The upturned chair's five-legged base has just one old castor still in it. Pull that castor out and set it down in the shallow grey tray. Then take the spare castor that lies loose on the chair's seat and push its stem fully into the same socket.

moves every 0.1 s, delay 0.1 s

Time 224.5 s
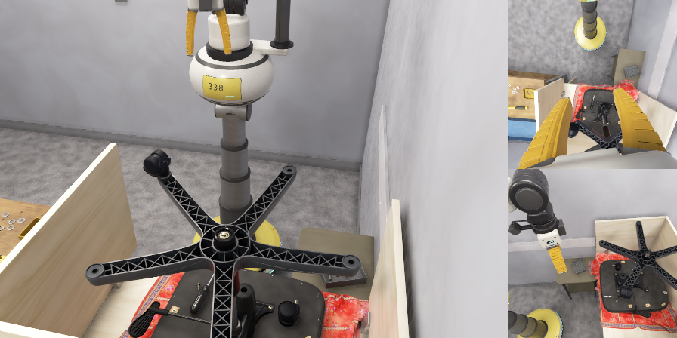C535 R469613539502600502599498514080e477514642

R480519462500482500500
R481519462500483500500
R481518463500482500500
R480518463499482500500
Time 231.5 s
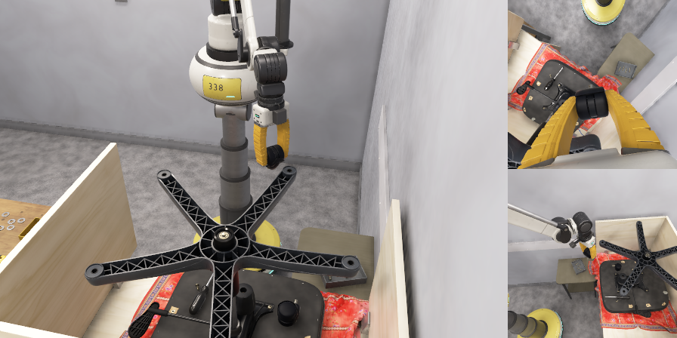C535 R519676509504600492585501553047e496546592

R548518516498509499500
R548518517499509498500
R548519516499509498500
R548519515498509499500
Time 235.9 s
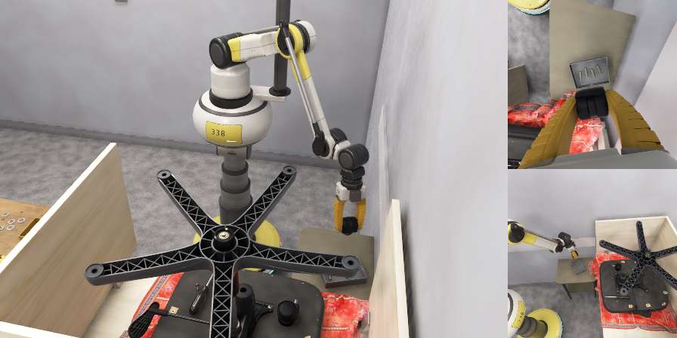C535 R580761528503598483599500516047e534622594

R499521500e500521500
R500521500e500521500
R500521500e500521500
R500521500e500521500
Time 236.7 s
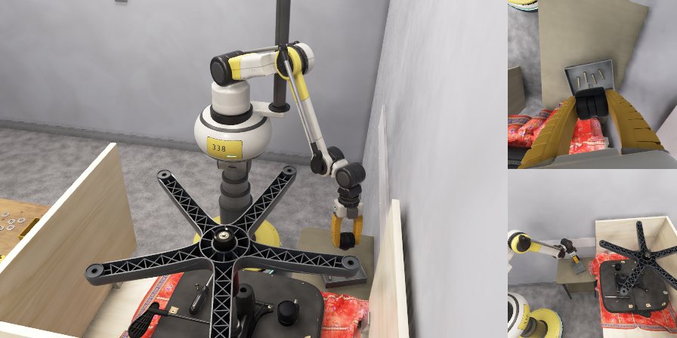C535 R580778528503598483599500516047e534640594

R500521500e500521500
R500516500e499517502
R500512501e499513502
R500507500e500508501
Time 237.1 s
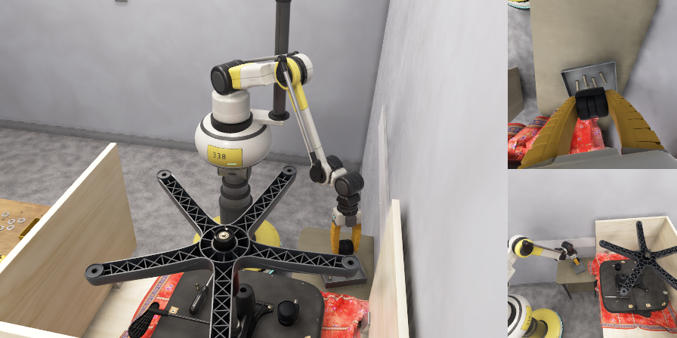C535 R580785528503599483599500516047e534648594

R500504500
hold
hold
hold
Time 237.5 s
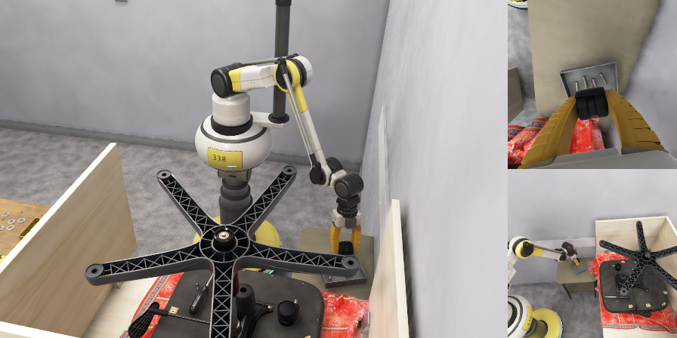C535 R580786528503598483599500516047e534649594

R499511500
R499522500
R500528500
R500528500500501500500
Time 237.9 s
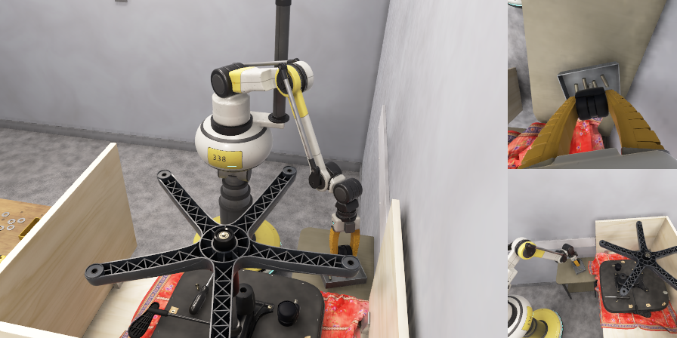C535 R580795528503598483599500516047e535655593

R500526498
R500521495
R500516492
R501511491
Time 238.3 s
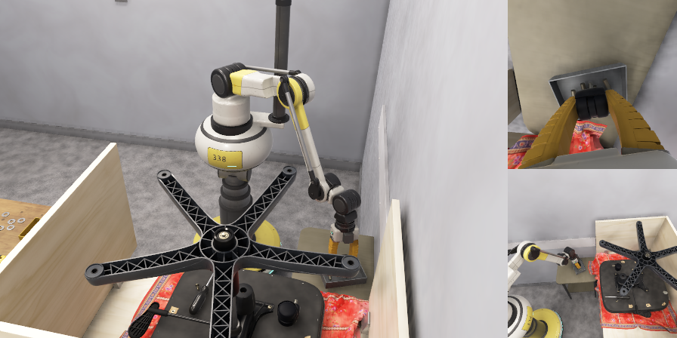C535 R580803526503598483599500516048e536664590

R502510492
R501508493
R500504495
hold
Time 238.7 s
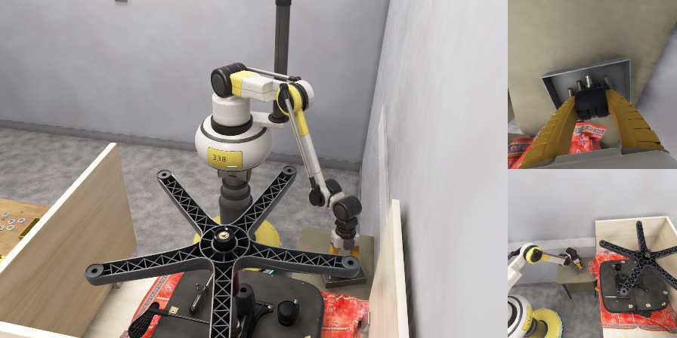C535 R581806524503598483599500516047e536668589

hold
hold
R500501500500500500532
hold
hold
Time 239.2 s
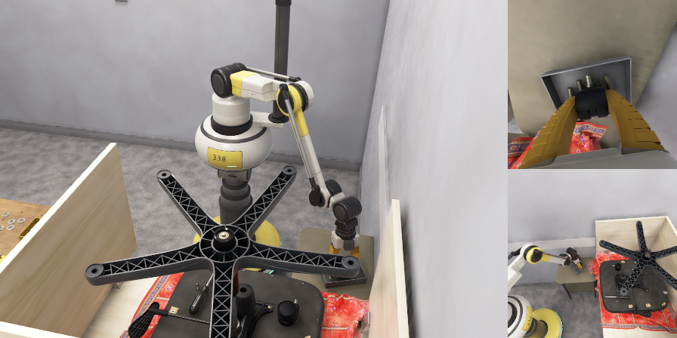C535 R581806523503598483599500515047e536668589

hold
hold
hold
hold
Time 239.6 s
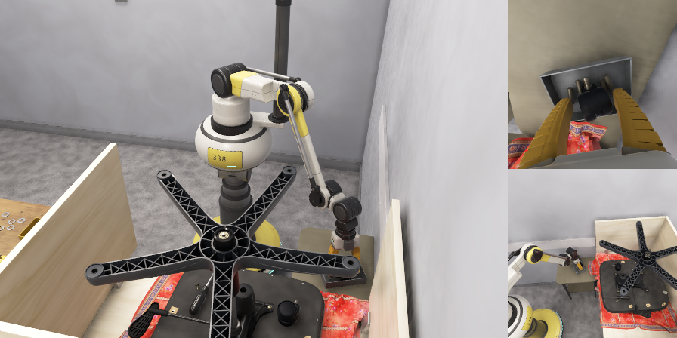C535 R581806523503598483599500515078e536668589

hold
R499486499
R498471497499501500500
R494459493498501500500
R489456489497502501500
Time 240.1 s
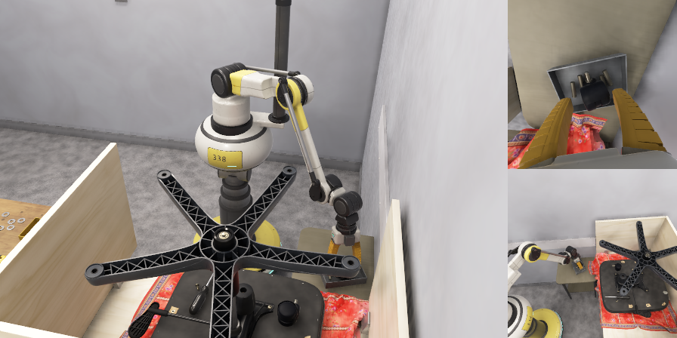C535 R579796522503598481599500515078e534659590

R483456483496503501500
R479457478494504501500
R475462473493504501500
R473466470492505501500
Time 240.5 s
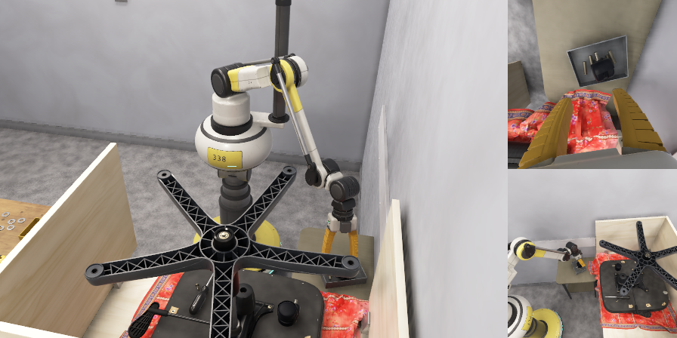C535 R571778513500597474600502509078e527645592

R471469467491505501500
R470471467491505501500
R469473465491506501500
R469475464490506500500
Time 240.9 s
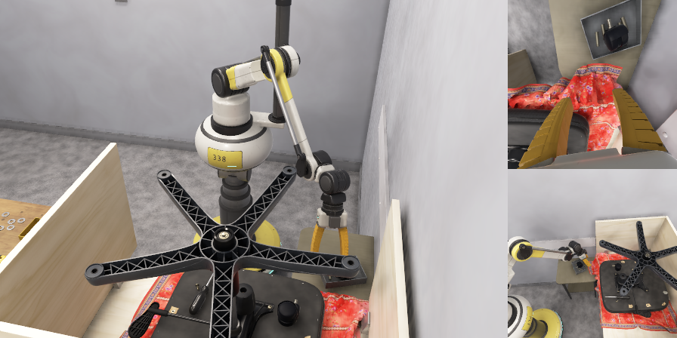C535 R556763497496592462600504500078e520637592

R470478464491505500500
R468479463491505500500
R468481462491505500500
R468483460492505500500
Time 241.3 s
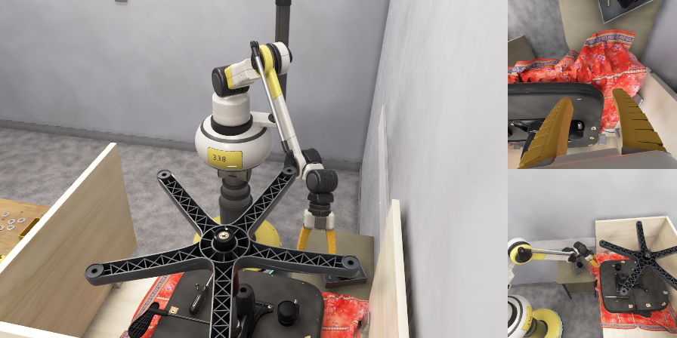C535 R544755483494588452600503493078e513635590

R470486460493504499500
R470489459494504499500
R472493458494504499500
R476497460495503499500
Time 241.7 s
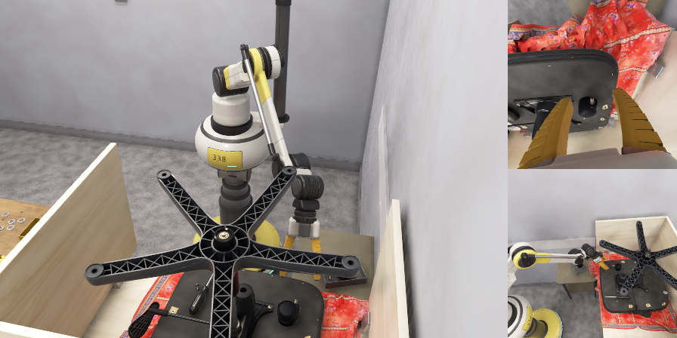C535 R531750466492584446599501486078e507638585

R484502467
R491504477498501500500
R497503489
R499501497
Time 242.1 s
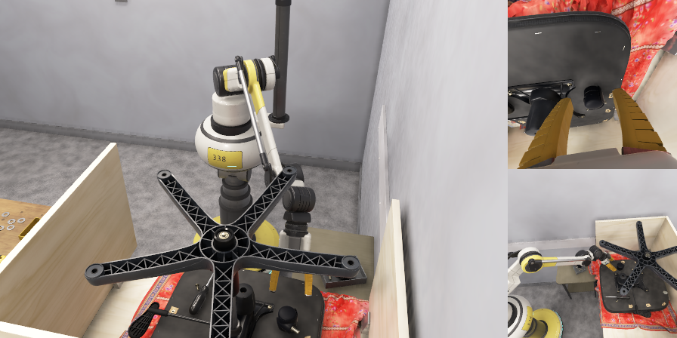C535 R526751455491582444599500484078e504645581

hold
R500501500
R500501498499499500500
R498503492498495500500
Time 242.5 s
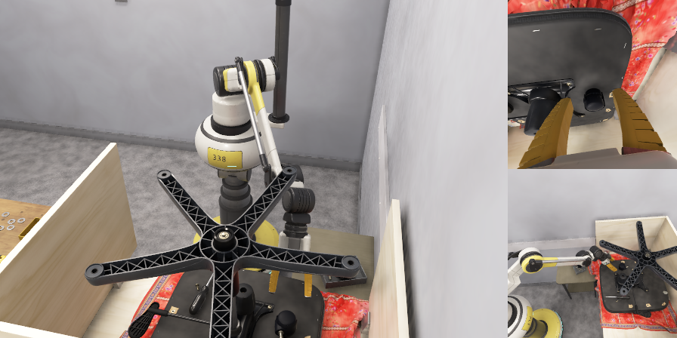C535 R526751455491582443599500485078e504645580

R495506484497491500500
R493509478496487499500
R492510475496486499500
R493512474496487500500
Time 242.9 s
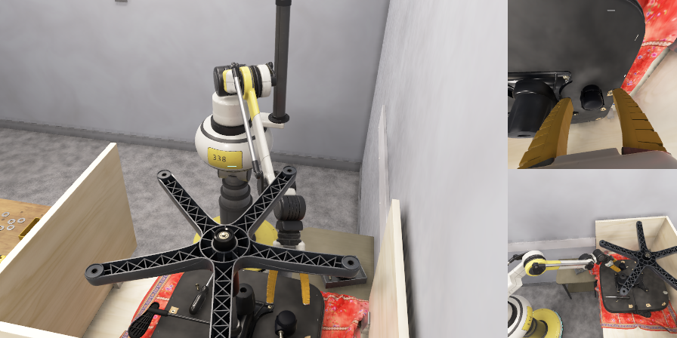C535 R523755446501579439600500502078e500651577

R496515474496490500500
R499515479497494500500
R500513485
R501508491
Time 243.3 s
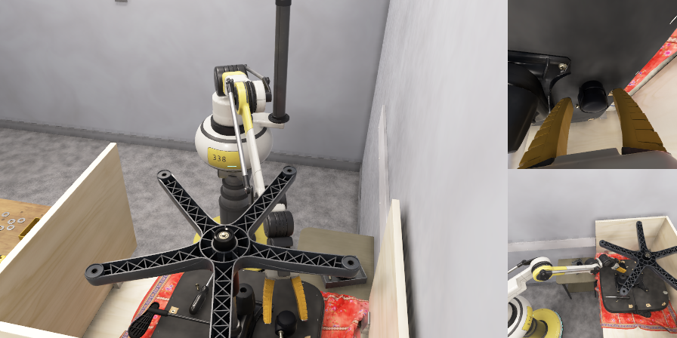C535 R522761437507577436599500512078e498662573

hold
hold
R500500501
R500501500500500500460
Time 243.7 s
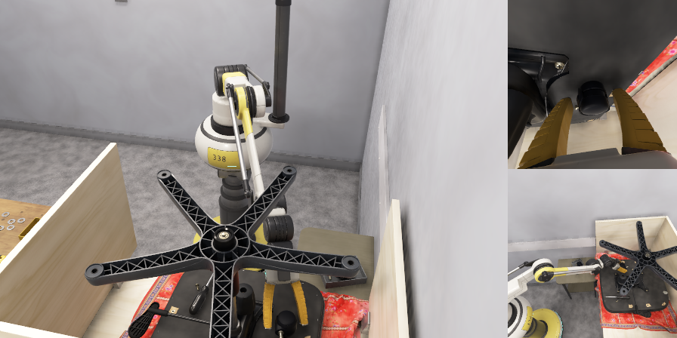C535 R522762436507576436599500512078e498663572

R500500500500500500460
R500499500500500500460
hold
hold
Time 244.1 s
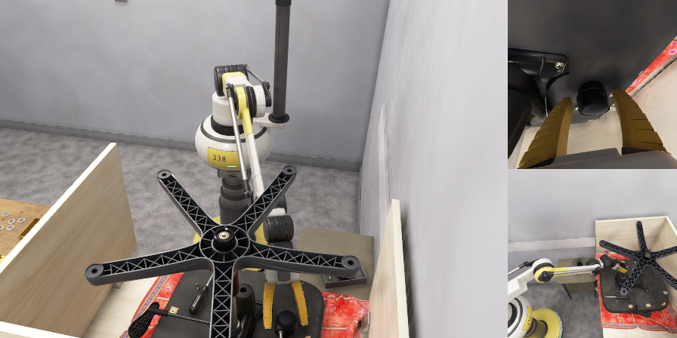C535 R522762436507576436599500512070e498663572

R500500500500500500460
R500501500500500500490
R500501500500500500490
R500500501500500500490
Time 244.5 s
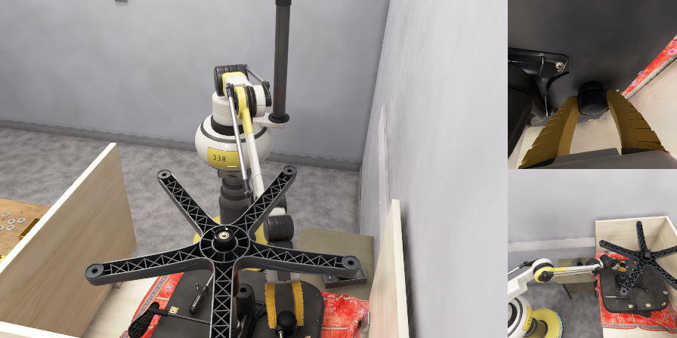C535 R522761437507576436599500512053e498663572

R499491506501500500490
R498482512
R498480518
R498485519
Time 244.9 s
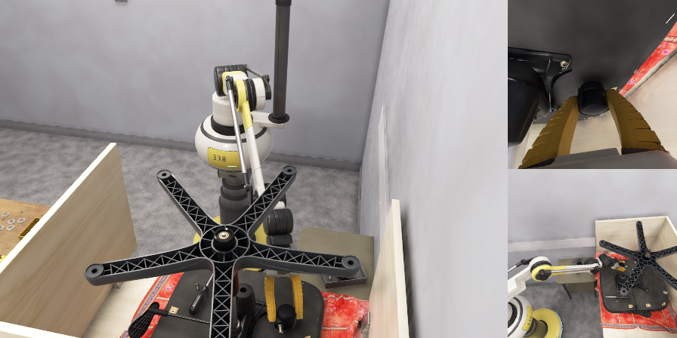C535 R522756441507577436599500512053e497654575

R499492513500500500500
R499497505
hold
hold
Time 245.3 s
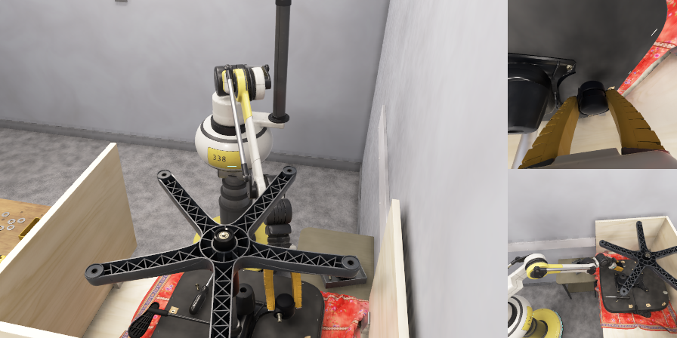C535 R521754444507577436599500512053e497650576

R501491511499496503500
R502482524498491506500
R501472534498487509500
R498467536498486511500
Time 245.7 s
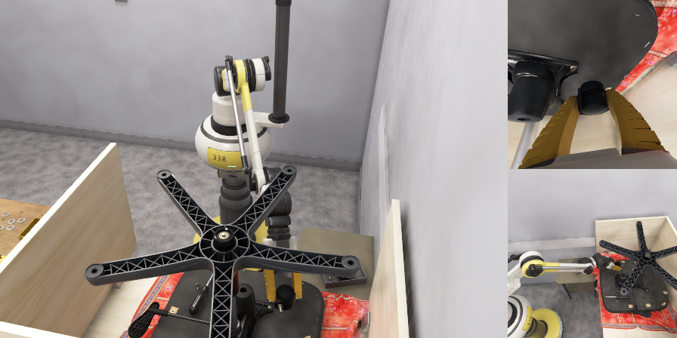C535 R522747453509576435597508523053e497639582

R494465537498485511500
R490462538499485512500
R485461536500485513500
R482462534501485513500
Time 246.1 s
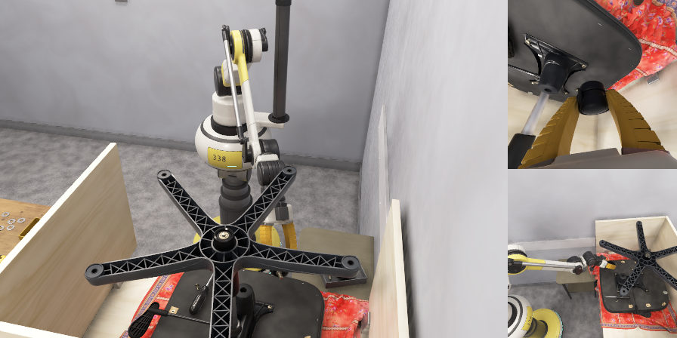C535 R518731469509576436587525543053e494620595

R479462534502485513500
R476462532503486514500
R474463528504487514500
R472464526505488514500
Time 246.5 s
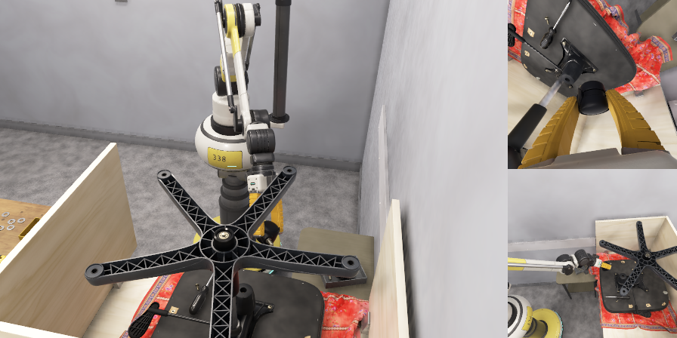C535 R508715483507581441569539561053e488606610

R470464525505488515500
R470465521505489515500
R470466518506489515500
R468466517507490515500
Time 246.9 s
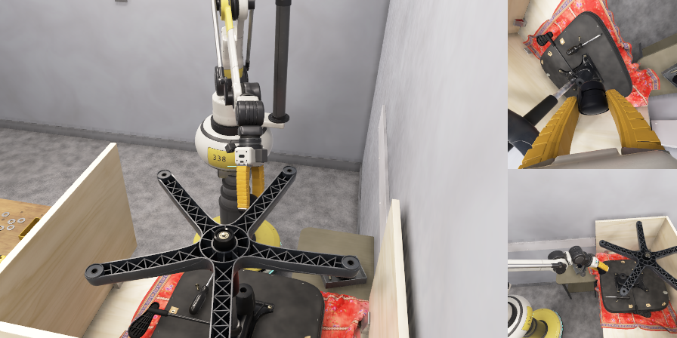C535 R494698494497587450545546577053e484598624

R467468514507490515500
R467468512507490516500
R468469509507491515500
R468470507507491515500
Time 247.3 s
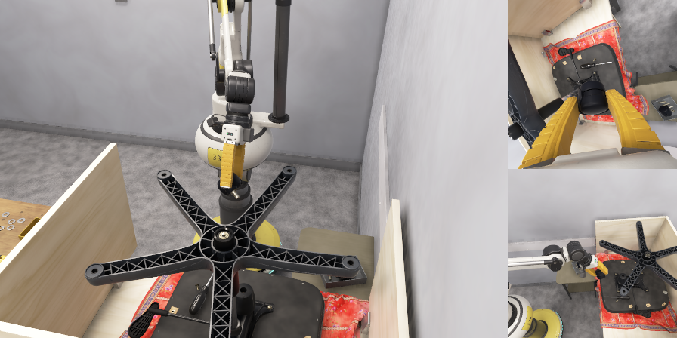C535 R481685499486590458525544586053e481595631

R469471504507491516500
R469471502507492517500
R469472500508492517500
R470473498508492516500
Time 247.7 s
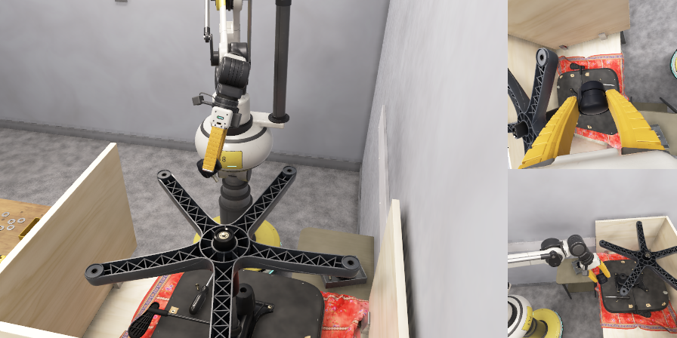C535 R468673500471589466504537593053e481595632

R470473495508491516500
R471475493507491516500
R473477490507492516500
R474478488507492516500
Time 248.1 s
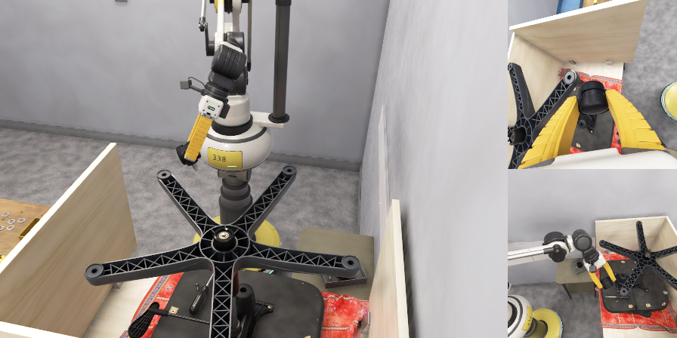C535 R454661497453584472482522596053e480597627

R475479486507492517500
R476481484508492517500
R479486482507492516500
R482492480507492515500
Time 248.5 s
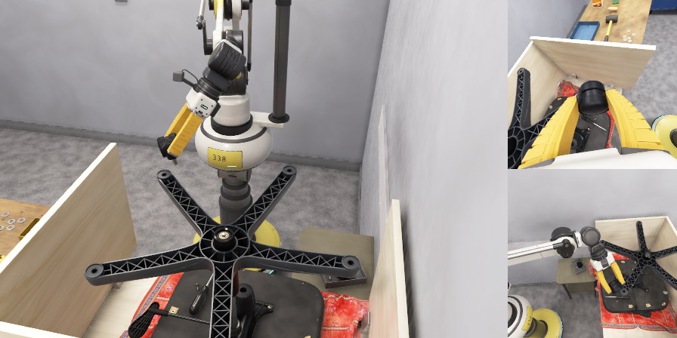C535 R444654490438574475467505594053e480601619

R487500484505493512500
R493507490503495508500
R497507495
hold
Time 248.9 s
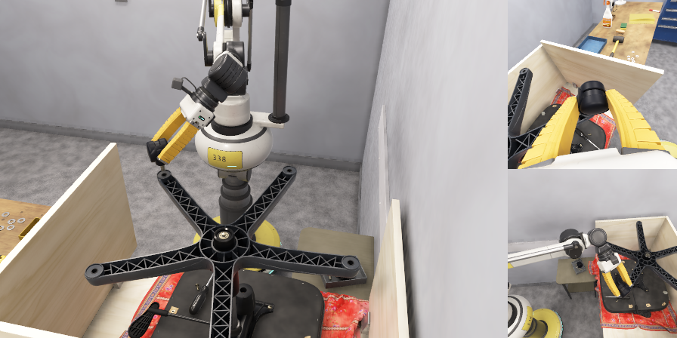C535 R441655486432569474461497592053e481604614

hold
hold
R501501501
R501504501498500498500
R502505501
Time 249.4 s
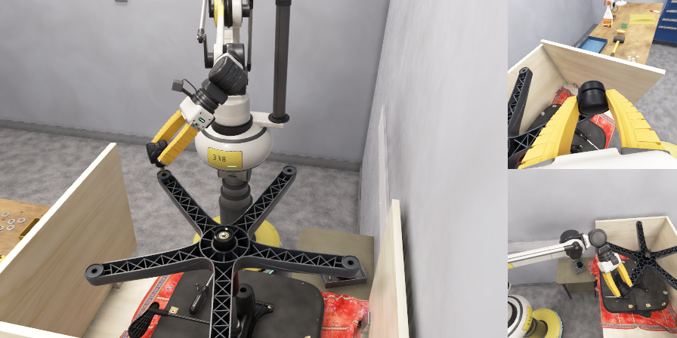C535 R442656486433569473461498592053e481603614

R501505501
R501505500
R500504500
R499503501
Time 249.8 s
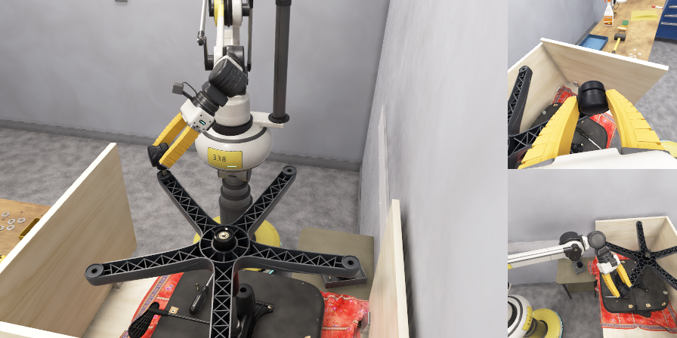C535 R442658486434570473461500592053e481603615

hold
R499502501
R499502501
R498502502
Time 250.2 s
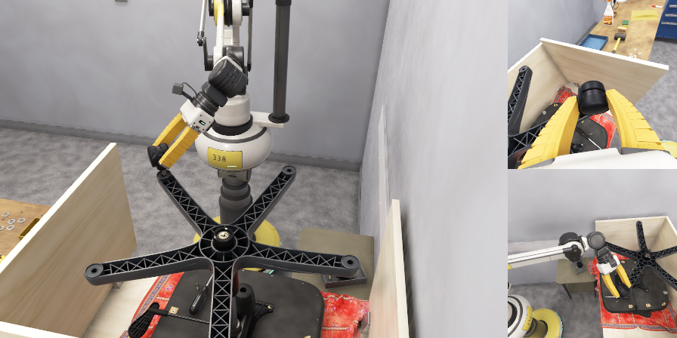C535 R442658487434570472461500592053e481603615

R499502501502500501500
R500502499504500503500
R501501498505500504500
R502501498505500504500
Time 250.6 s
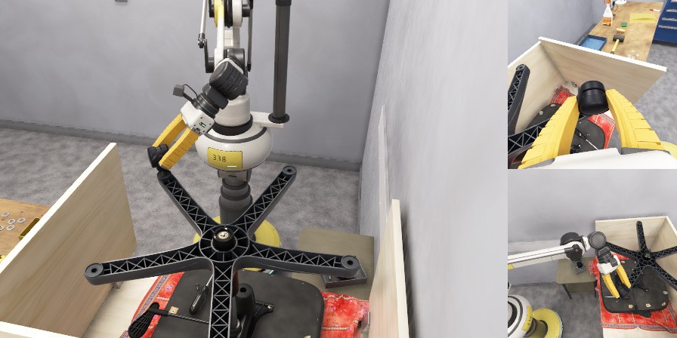C535 R442659486431569476461494592053e481604613

R502502498504500503500
R502503498503500502500
R501505499502499501500
R501505500
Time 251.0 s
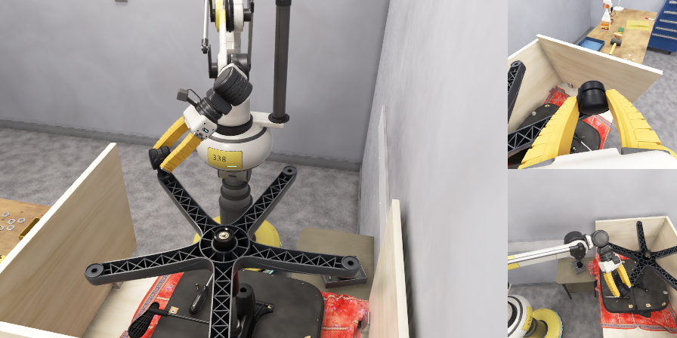C535 R442661485429567479461488592053e482606610

R500505500
R500505500
R500505500
R501506500
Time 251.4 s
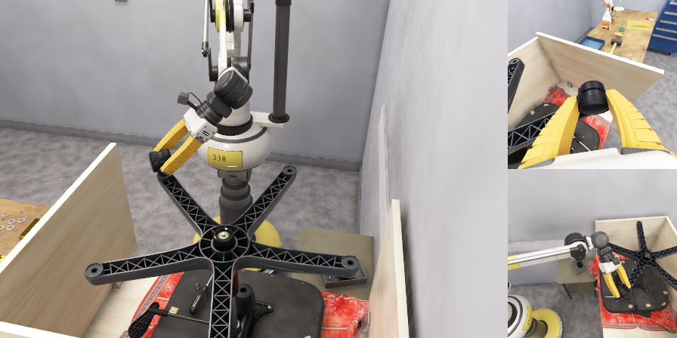C535 R442662486429567479461488591053e482606610

R501508500
R500509499
R500501498
hold
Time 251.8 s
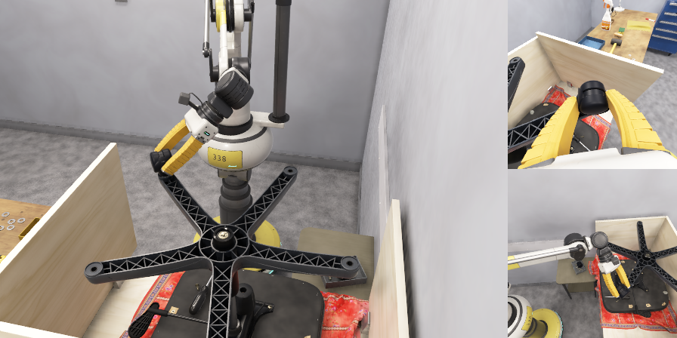C535 R443662486429567479461487591053e482606610

hold
R500501500
hold
hold
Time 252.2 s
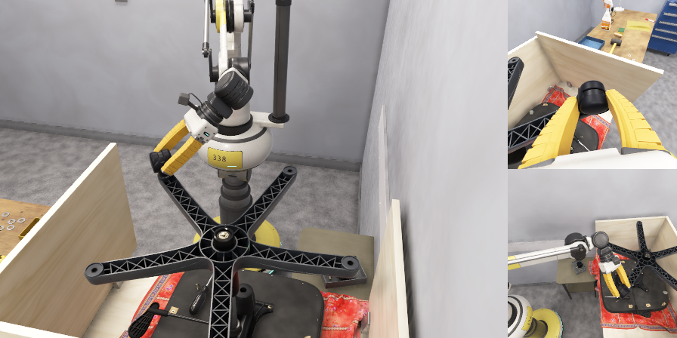C535 R442662486429567479461487591053e482606609

R500500500
R500499499
hold
R500498500
hold
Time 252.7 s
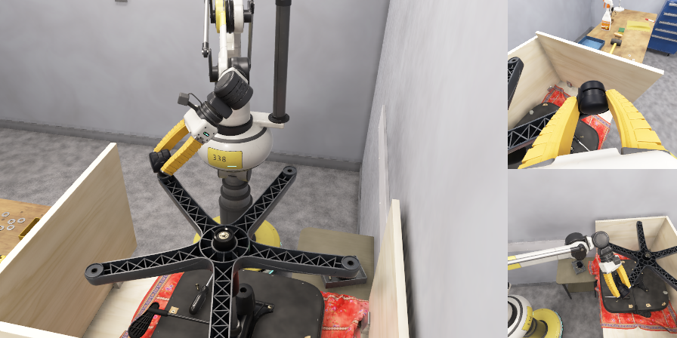C535 R442662485429567479461487591053e482606609

hold
R500499501498501500533
hold
hold
hold
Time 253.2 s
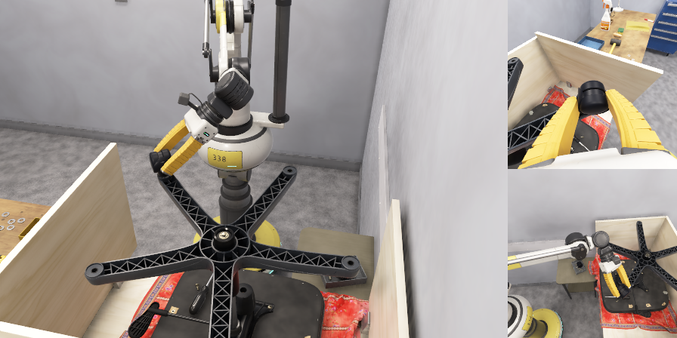C535 R442662485429567480462487592054e482607609

hold
R500499500
hold
hold
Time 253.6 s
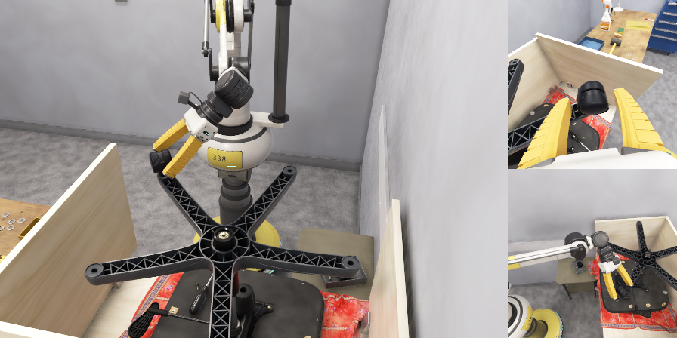C535 R442662485429567479462488592083e482606610

R501499501
R506490502
R513480504
R520472506
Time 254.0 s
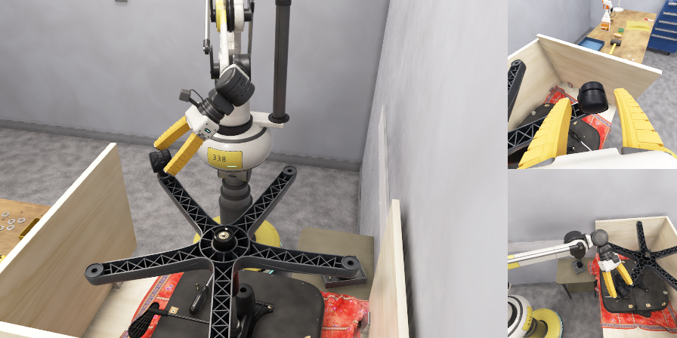C535 R446656487429567479462488592083e483605611

R524467507
R525466507
R523469507
R519475506
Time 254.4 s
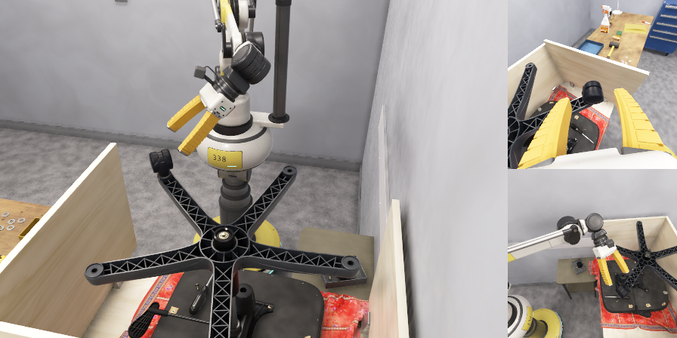C535 R455643489429567479462489592083e486604613

R513483504
R507491502
hold
hold
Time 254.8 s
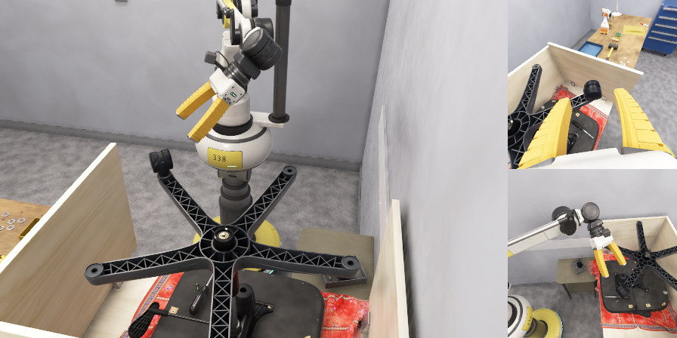C535 R459639491429567479462489592083e487604614

hold
hold
hold
hold
